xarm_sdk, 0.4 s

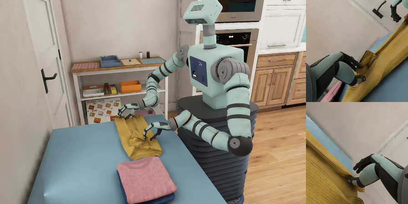R 517 -122 33, 62 1 -79, 79 1 62, 25, tips 13 21 105, 18 59 106, 3 59 106. L 427 137 35, 61 -3 -79, -79 4 -61, 24, tips 13 -22 104, 19 -58 105, 2 -59 106. Base. Camera 633 992 588, -24 -89 -39, -96 27 -2
right.set_servo_cartesian([517.4, -121.5, 32.8, 142.0, 0.0, 91.1])
right.set_gripper_position(267)
right.move_thumb(13.4, 21.1, 105.0)
right.move_index(17.9, 59.0, 105.9)
right.move_middle(3.3, 59.0, 105.5)
left.set_servo_cartesian([426.5, 137.4, 34.6, -142.5, 0.1, -93.0])
left.set_gripper_position(255)
left.move_thumb(13.0, -21.9, 104.5)
left.move_index(18.8, -58.0, 105.5)
left.move_middle(2.2, -59.4, 105.7)
base.move(0.0, 0.0, 0.0)

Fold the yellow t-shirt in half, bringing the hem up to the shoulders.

right.set_servo_cartesian([504.5, -121.5, 39.5, 144.3, 0.0, 91.1])
right.set_gripper_position(393)
right.move_thumb(13.1, 14.2, 104.3)
right.move_index(17.9, 64.5, 105.1)
right.move_middle(3.0, 64.2, 104.7)
left.set_servo_cartesian([417.1, 138.4, 41.9, -145.3, 0.1, -93.0])
left.set_gripper_position(382)
left.move_thumb(12.8, -15.1, 104.2)
left.move_index(18.6, -62.9, 105.5)
left.move_middle(4.0, -64.6, 104.5)
